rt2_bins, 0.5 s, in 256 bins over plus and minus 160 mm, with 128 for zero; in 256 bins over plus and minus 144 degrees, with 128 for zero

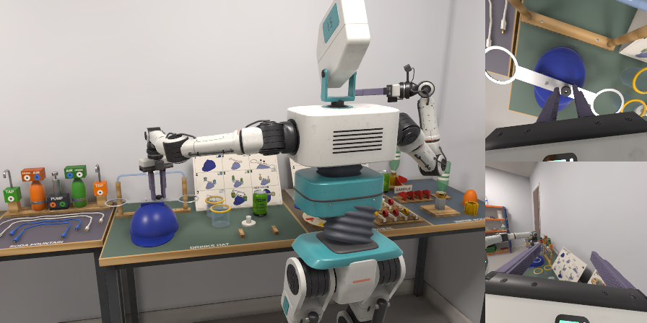R 350 -234 552, 58 81 -7, 81 -58 -7, 128. L 482 579 145, 0 0 -100, 35 -94 0, 33. Base. Camera -1085 631 693, 93 -25 -26, -26 -97 -1

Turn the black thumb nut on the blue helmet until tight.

0 128 128 128 128 128 128 0 128 128 128 128 128 182 189 128 128 128
